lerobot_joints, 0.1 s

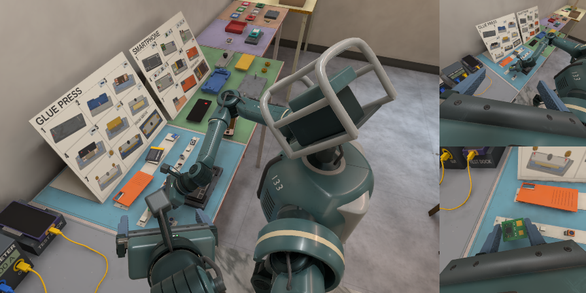R joints 83 26 -106 113 -154 68 88, 501 -11 60, 71 22 -67, 32 -95 3, 49. L joints 59 96 -1 108 -36 86 -24, 293 314 492, 47 -72 -50, -87 -48 -12, 110. Torso joints 488. Base. Camera 138 585 932, 18 -72 -67, -96 -27 4
{"right_j1.pos": 83.0, "right_j2.pos": 25.7, "right_j3.pos": -106.1, "right_j4.pos": 113.2, "right_j5.pos": -154.0, "right_j6.pos": 67.5, "right_j7.pos": 88.1, "right_grip.pos": 44, "left_j1.pos": 58.8, "left_j2.pos": 95.6, "left_j3.pos": -0.7, "left_j4.pos": 108.0, "left_j5.pos": -36.4, "left_j6.pos": 85.8, "left_j7.pos": -24.2, "left_grip.pos": 100, "t1.pos": 488.4, "forward.pos": 0.0, "left.pos": 0.0, "turn_left.pos": 0.0}

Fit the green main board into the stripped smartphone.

{"right_j1.pos": 85.8, "right_j2.pos": 32.3, "right_j3.pos": -109.1, "right_j4.pos": 118.1, "right_j5.pos": -154.8, "right_j6.pos": 58.5, "right_j7.pos": 82.5, "right_grip.pos": 42, "left_j1.pos": 56.8, "left_j2.pos": 96.1, "left_j3.pos": 1.1, "left_j4.pos": 107.8, "left_j5.pos": -36.0, "left_j6.pos": 85.6, "left_j7.pos": -24.6, "left_grip.pos": 100, "t1.pos": 487.0, "forward.pos": -0.1, "left.pos": 0.0, "turn_left.pos": 0.0}
